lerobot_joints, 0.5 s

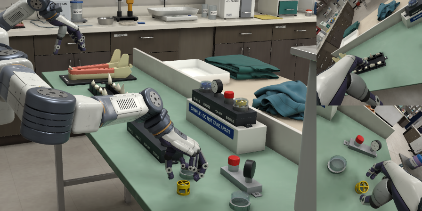R joints 95 105 -107 123 -133 64 -110, 396 -531 53, 0 0 -100, 76 -65 0, 51, tips 15 14 124, 24 80 126, 7 80 125, -10 40 66, -21 39 59. L joints 81 56 -52 122 68 -100 56, 500 229 258, 0 0 -100, -100 0 0, 96, tips 15 12 123, 21 -106 124, 4 -106 125, -13 -107 122, -28 -104 102. Torso joints 668. Base. Camera -401 -1369 605, 61 73 -30, 77 -64 1
{"right_j1.pos": 94.9, "right_j2.pos": 104.7, "right_j3.pos": -107.4, "right_j4.pos": 122.7, "right_j5.pos": -133.0, "right_j6.pos": 63.8, "right_j7.pos": -109.6, "right_grip.pos": 53, "right_thumb_x.pos": 15.0, "right_thumb_y.pos": 13.7, "right_thumb_z.pos": 124.5, "right_index_x.pos": 24.1, "right_index_y.pos": 79.7, "right_index_z.pos": 125.6, "right_middle_x.pos": 6.6, "right_middle_y.pos": 79.7, "right_middle_z.pos": 125.3, "right_ring_x.pos": -9.7, "right_ring_y.pos": 40.1, "right_ring_z.pos": 66.1, "right_little_x.pos": -21.2, "right_little_y.pos": 39.2, "right_little_z.pos": 59.3, "left_j1.pos": 81.1, "left_j2.pos": 55.7, "left_j3.pos": -52.3, "left_j4.pos": 122.4, "left_j5.pos": 68.2, "left_j6.pos": -100.5, "left_j7.pos": 56.5, "left_grip.pos": 100, "left_thumb_x.pos": 15.1, "left_thumb_y.pos": 12.0, "left_thumb_z.pos": 123.1, "left_index_x.pos": 21.1, "left_index_y.pos": -105.6, "left_index_z.pos": 124.2, "left_middle_x.pos": 4.0, "left_middle_y.pos": -106.2, "left_middle_z.pos": 125.3, "left_ring_x.pos": -12.5, "left_ring_y.pos": -106.9, "left_ring_z.pos": 121.5, "left_little_x.pos": -28.1, "left_little_y.pos": -104.4, "left_little_z.pos": 102.2, "t1.pos": 667.6, "forward.pos": 0.0, "left.pos": 0.0, "turn_left.pos": 0.0}

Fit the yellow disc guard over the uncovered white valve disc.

{"right_j1.pos": 92.8, "right_j2.pos": 103.5, "right_j3.pos": -110.1, "right_j4.pos": 121.7, "right_j5.pos": -136.4, "right_j6.pos": 60.6, "right_j7.pos": -106.2, "right_grip.pos": 34, "right_thumb_x.pos": 15.1, "right_thumb_y.pos": 22.3, "right_thumb_z.pos": 124.5, "right_index_x.pos": 24.1, "right_index_y.pos": 68.6, "right_index_z.pos": 125.6, "right_middle_x.pos": 6.5, "right_middle_y.pos": 69.7, "right_middle_z.pos": 125.3, "right_ring_x.pos": -9.7, "right_ring_y.pos": 40.2, "right_ring_z.pos": 65.7, "right_little_x.pos": -20.9, "right_little_y.pos": 39.2, "right_little_z.pos": 59.3, "left_j1.pos": 81.1, "left_j2.pos": 55.7, "left_j3.pos": -52.2, "left_j4.pos": 122.4, "left_j5.pos": 68.3, "left_j6.pos": -100.4, "left_j7.pos": 56.5, "left_grip.pos": 100, "left_thumb_x.pos": 15.0, "left_thumb_y.pos": 12.0, "left_thumb_z.pos": 123.1, "left_index_x.pos": 21.1, "left_index_y.pos": -105.6, "left_index_z.pos": 124.2, "left_middle_x.pos": 4.0, "left_middle_y.pos": -106.2, "left_middle_z.pos": 125.3, "left_ring_x.pos": -12.6, "left_ring_y.pos": -106.9, "left_ring_z.pos": 121.5, "left_little_x.pos": -28.2, "left_little_y.pos": -104.4, "left_little_z.pos": 102.2, "t1.pos": 667.6, "forward.pos": 0.0, "left.pos": -0.2, "turn_left.pos": 0.0}
